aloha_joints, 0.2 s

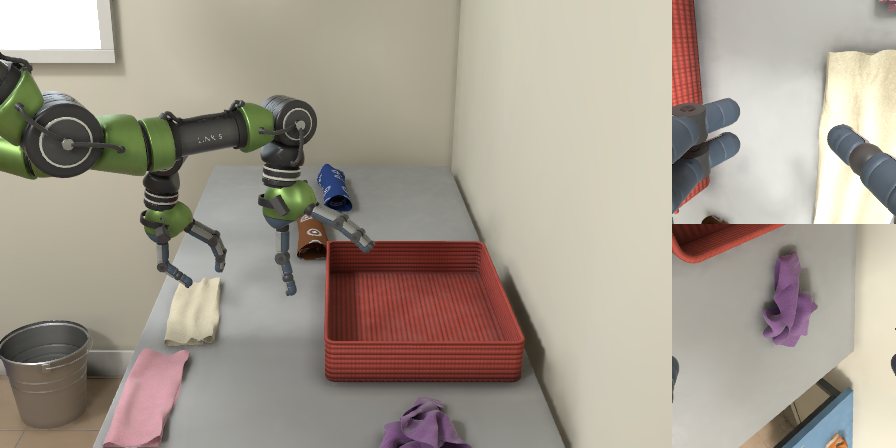R joints -29 37 56 -4 -102 45, 666 13 1035, 53 -29 -80, 81 -12 58, 126, tips 0 -75 146, 12 74 147, -12 74 147. L joints -2 -12 105 0 -103 1, 435 210 932, 50 -1 -87, -87 2 -50, 53, tips 0 36 145, 12 -35 146, -12 -34 147. Torso joints 815. Base. Camera 677 -1199 1587, 0 93 -37, 100 0 0
[-0.036, -0.208, 1.829, 0.003, -1.796, 0.019, 0.42, 0.000, 0.036, 0.145, 0.012, -0.035, 0.146, -0.012, -0.034, 0.147, -0.506, 0.639, 0.973, -0.073, -1.779, 0.779, 1.00, 0.000, -0.075, 0.146, 0.012, 0.074, 0.147, -0.012, 0.074, 0.147, 0.815, 0.000, 0.000, 0.000]

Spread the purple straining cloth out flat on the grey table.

[-0.036, -0.209, 1.830, 0.003, -1.796, 0.019, 0.42, 0.000, 0.036, 0.145, 0.012, -0.035, 0.146, -0.012, -0.035, 0.147, -0.431, 0.661, 0.898, -0.010, -1.711, 0.592, 1.00, 0.000, -0.075, 0.146, 0.012, 0.074, 0.147, -0.012, 0.074, 0.147, 0.815, 0.000, 0.000, 0.000]
